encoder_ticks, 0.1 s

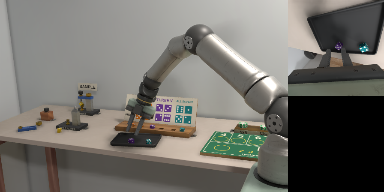R joints 30 55 -6 71 37 51 29, 654 -299 858, 33 24 -91, -94 -4 -35, 28. Torso joints 499. Base. Camera -42 1052 1374, 41 -88 -24, -91 -41 -5
2384,2668,1975,2859,2466,2633,2382,28,499,0,0,2048

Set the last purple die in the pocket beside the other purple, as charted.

2408,2709,1970,2796,2515,2733,2530,28,499,0,0,2048
